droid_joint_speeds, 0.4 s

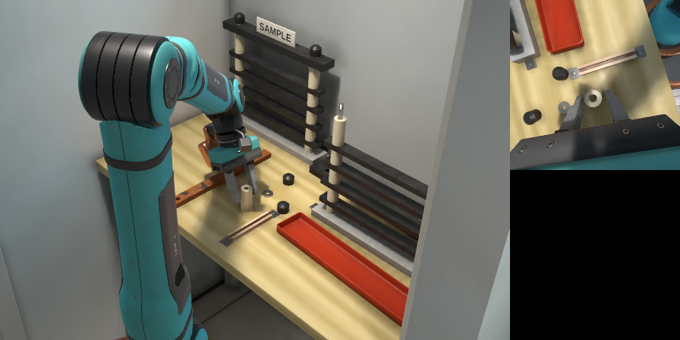R joints -34 -6 132 -17 69 -42, 427 173 42, -4 -35 -93, -99 10 0, 40. Camera -393 -704 945, 57 59 -57, 72 -69 0

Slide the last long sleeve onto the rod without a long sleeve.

[0.01, -0.01, -0.01, 0.01, 0.03, 0.00, 1.00]
